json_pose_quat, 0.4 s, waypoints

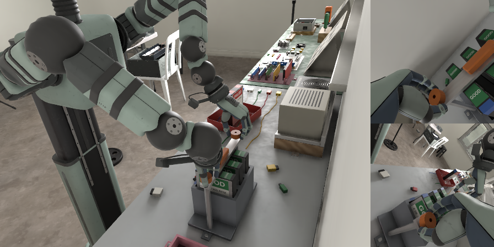R 509 -115 187, -1 0 -100, -34 94 1, 22, tips 12 22 104, 18 57 105, 3 56 105, -11 52 102. L 509 89 188, -1 0 -100, -100 -5 1, 25, tips 13 -20 104, 17 -58 106, 4 -56 106, -11 -49 103. Base. Camera 758 -570 650, -46 73 -51, 87 48 -11
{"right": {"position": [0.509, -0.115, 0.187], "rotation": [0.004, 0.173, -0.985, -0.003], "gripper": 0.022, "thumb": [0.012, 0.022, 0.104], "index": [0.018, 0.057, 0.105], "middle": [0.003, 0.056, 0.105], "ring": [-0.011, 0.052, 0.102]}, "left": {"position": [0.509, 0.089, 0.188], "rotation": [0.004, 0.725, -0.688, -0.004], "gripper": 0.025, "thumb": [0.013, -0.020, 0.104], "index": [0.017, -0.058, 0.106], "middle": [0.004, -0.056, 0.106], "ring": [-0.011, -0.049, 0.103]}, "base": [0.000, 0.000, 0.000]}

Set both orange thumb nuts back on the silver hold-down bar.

{"right": {"position": [0.507, -0.114, 0.185], "rotation": [0.008, -0.234, -0.972, 0.000], "gripper": 0.007, "thumb": [0.014, 0.037, 0.101], "index": [0.017, 0.047, 0.102], "middle": [0.003, 0.054, 0.104]}, "left": {"position": [0.510, 0.089, 0.187], "rotation": [0.005, 0.396, -0.918, -0.002], "gripper": 0.007, "thumb": [0.014, -0.034, 0.101], "index": [0.018, -0.047, 0.102], "middle": [0.003, -0.051, 0.104], "ring": [-0.011, -0.050, 0.102]}}
